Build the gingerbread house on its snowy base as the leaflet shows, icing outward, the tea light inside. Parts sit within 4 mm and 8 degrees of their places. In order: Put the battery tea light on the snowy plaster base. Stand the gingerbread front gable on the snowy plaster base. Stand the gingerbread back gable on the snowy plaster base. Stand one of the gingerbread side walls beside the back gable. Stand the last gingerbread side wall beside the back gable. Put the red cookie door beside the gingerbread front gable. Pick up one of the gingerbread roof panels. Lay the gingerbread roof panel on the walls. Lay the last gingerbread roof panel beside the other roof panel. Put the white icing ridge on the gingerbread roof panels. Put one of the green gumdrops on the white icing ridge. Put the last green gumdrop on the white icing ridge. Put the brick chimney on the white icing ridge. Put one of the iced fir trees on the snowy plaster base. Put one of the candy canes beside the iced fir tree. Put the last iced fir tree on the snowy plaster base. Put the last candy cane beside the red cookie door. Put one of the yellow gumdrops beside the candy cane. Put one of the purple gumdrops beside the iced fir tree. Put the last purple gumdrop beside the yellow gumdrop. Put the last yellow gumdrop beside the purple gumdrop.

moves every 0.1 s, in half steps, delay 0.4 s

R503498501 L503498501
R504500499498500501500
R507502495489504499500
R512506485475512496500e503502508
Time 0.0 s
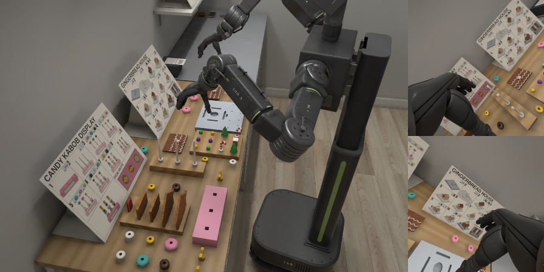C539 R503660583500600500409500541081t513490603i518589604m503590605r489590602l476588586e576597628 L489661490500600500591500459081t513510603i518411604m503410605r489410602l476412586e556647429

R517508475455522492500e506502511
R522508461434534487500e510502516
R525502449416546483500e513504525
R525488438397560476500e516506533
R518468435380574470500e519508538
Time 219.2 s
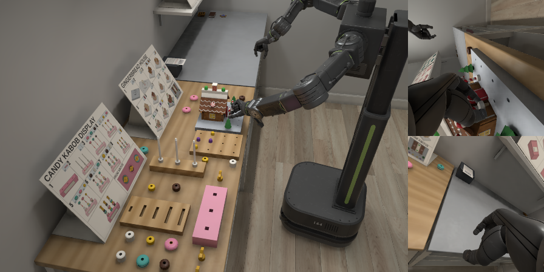C539 R572703678500600500422500563020t513517605i513562606m505536562r492534556l482533550e637638721 L527730579422560517479501402007t513475604i513449605m506462553r491464547l482465543e588654502

L504510501
L503510501
L503510501
hold
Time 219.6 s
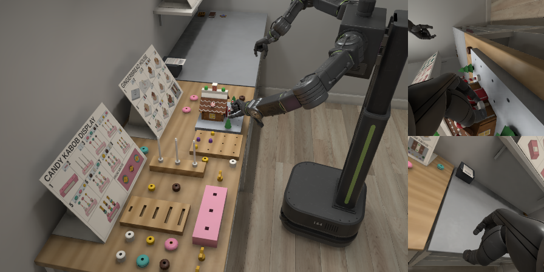C539 R572703678500600500422500563020t513517605i513562606m505536562r492534556l482533550e637638721 L527730579422560517479501402007t513475605i513449605m506463555r491465549l482466545e587654503

L503504501
L503504501
L503504501
L503504501
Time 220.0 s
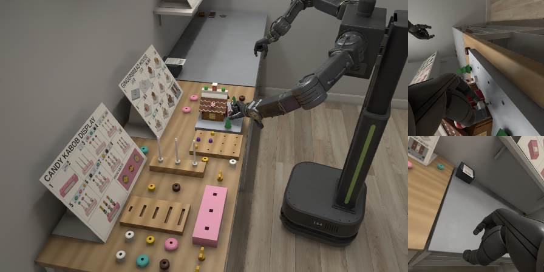C539 R572703678500600500422500563020t513517605i513562606m505536562r492534556l482533550e637638721 L527732579423561517479501402007t513475605i513449605m506463555r491465549l482466545e587655503

L503504501
L502506499
L502506499
L502506499
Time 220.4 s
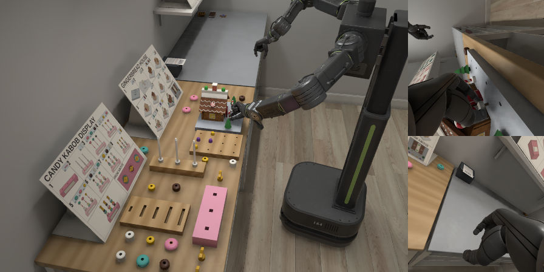C539 R572703678500600500422500563020t513517605i513562606m505536562r492534556l482533550e637638721 L527733579423561517479501402007t513475605i513449605m506463555r491465549l482466545e586656504

L503504501
hold
hold
hold
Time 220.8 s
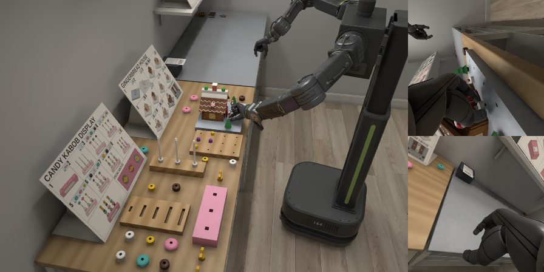C539 R572703678500600500422500563020t513517605i513562606m505536562r492534556l482533550e637638721 L527735579423561517479501402007t513475605i513449605m506463555r491465549l482466545e586656504

Lt500496499i501504499
L503500501t500499500i500501500
Lt500501500i500499500
Lt500501500i500499500
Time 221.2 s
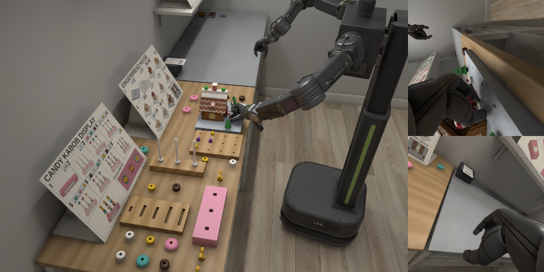C539 R572703678500600500422500563020t513517605i513562606m505536562r492534556l482533550e637638721 L527735579423561517479501402007t513475605i513449605m506463555r491465549l482466545e586657504

Lt500502500i500498500
Lt500503500i499497500
Lt500505500i499494500m500500501r500500501l500500501
Lt500503500i500495500m500501503r500502503l500500502
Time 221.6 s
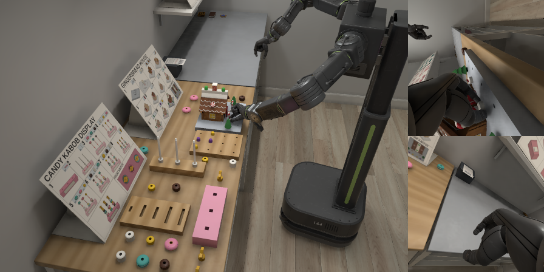C539 R572703678500600500422500563020t513517605i513562606m505536562r492534556l482533550e637638721 L527735579423561517479501402009t513476605i513447606m506463556r491465549l482466545e586657504

Lm500501503r500501504l500500503
Lm500501503r500501504
Lm499500504r500500502
Lr500500502l500500501e508514497
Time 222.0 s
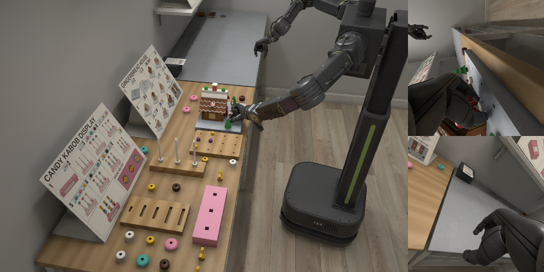C539 R572703678500600500422500563020t513517605i513562606m505536562r492534556l482533550e637638721 L527735579423561517479501402015t513480605i512443606m506463556r491465550l482466545e586657504

Ll500500501e514522493
Le520530491
Le520528491
Le522528490
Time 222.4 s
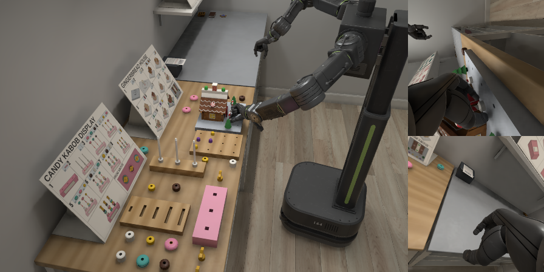C539 R572703678500600500422500563020t513517605i513562606m505536562r492534556l482533550e637638721 L527735579423561517479501402016t513481605i513441606m505464561r491466554l482466548e586657504

Le521528493
Le523530492
Le520528495
hold
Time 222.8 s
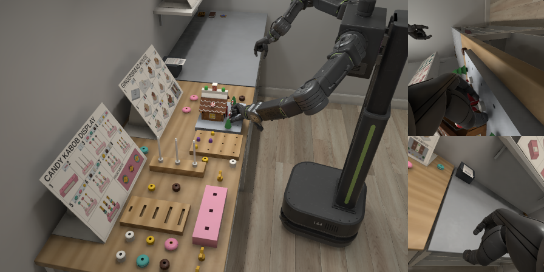C539 R572703678500600500422500563020t513517605i513562606m505536562r492534556l482533550e637638721 L527735579423561517479501402017t513481605i513441606m505464562r491466555l482466549e589660503

L509492501e522526490
L519484500e535528486
L528478495500500500500e546526480
L531468491
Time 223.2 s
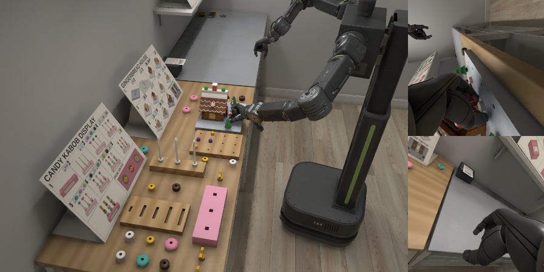C539 R572703678500600500422500563020t513517605i513562606m505536562r492534556l482533550e637638721 L527735579423561517479501402017t513481605i513441606m505464562r491466555l482466549e593665501

L526448489499498498500
L520426485499496492500
L498410471497492480500
L472408448496486463500
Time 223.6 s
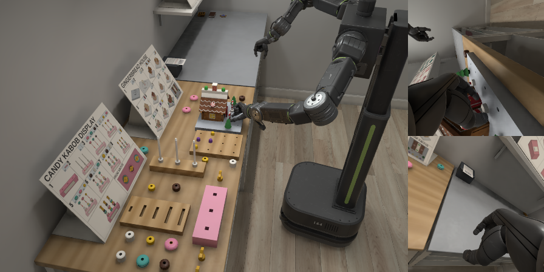C539 R572703678500600500422500563020t513517605i513562606m505536562r492534556l482533550e637638721 L530733579423561517479501402017t513481605i513441606m505464562r491466555l482466549e598669499

L440426425495478449500
L412462410497474436500
L398504406498474433500
L395540416499474435500
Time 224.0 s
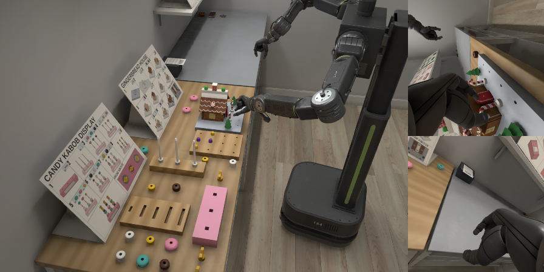C539 R572703678500600500422500563020t513517605i513562606m505536562r492534556l482533550e637638721 L532721575427567514482501402017t513481605i513441606m505464562r491466555l482466549e602663495

L413560437498480446500
L441564465496486465500
L470552487496494482500
hold
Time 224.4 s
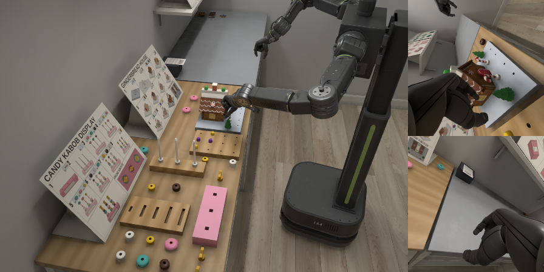C539 R572703678500600500422500563020t513517605i513562606m505536562r492534556l482533550e637638721 L517717559455589503497502400017t513481605i513441606m505464562r491466555l482466549e597660496

L500512500497498499500
hold
hold
hold
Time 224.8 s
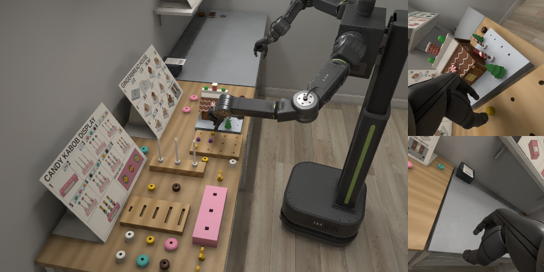C539 R572703678500600500422500563020t513517605i513562606m505536562r492534556l482533550e637638721 L508727553474597500505501400017t513481605i513441606m505464562r491466555l482466549e588673509

L501508502498498501500
L498518501
L496526501498498501500
L494528500
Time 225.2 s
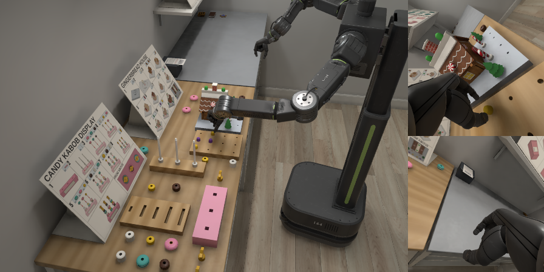C539 R572703678500600500422500563020t513517605i513562606m505536562r492534556l482533550e637638721 L507728553474597499505500400017t513481605i513441606m505464562r491466555l482466549e588674510

L494526500
L496522499
L498514501
hold
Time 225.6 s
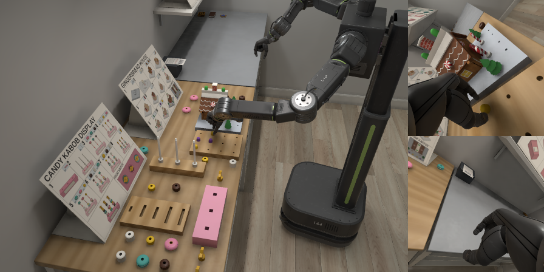C539 R572703678500600500422500563020t513517605i513562606m505536562r492534556l482533550e637638721 L507731553474597498506500400017t513481605i513441606m505464562r491466555l482466549e587675511

hold
hold
Lt500496500i499503500l501501501
Lt500494500i500505500
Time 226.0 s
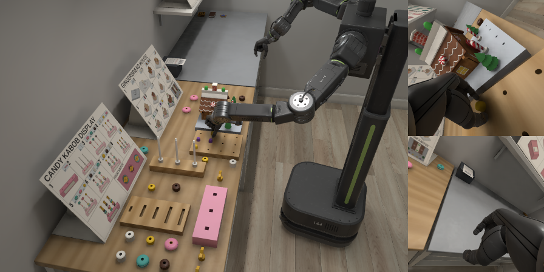C539 R572703678500600500422500563020t513517605i513562606m505536562r492534556l482533550e637638721 L506735553474597498506500400016t512481605i513441605m505464562r491466555l482466549e586677513

Li500505500
Lt501494500i501507500
Lt501494500i501507500
Lt500498499i500504499
Lt501494498i501508497r500500499
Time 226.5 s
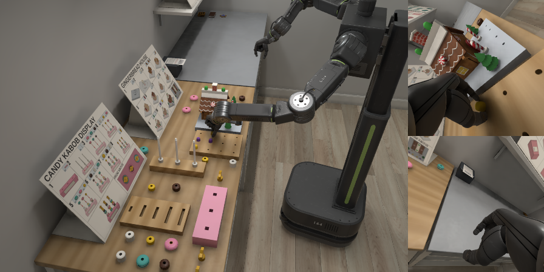C539 R572703678500600500422500563020t513517605i513562606m505536562r492534556l482533550e637638721 L506735553474597498506500400012t512478605i512442606m505464562r491466555l482467550e586677514

Lt501490497i502512496m500500497r500500497l500500498
L502500499t501488496i502512496
L502488499t501489497l501500498
L504472499m500500497r500500498l501500498
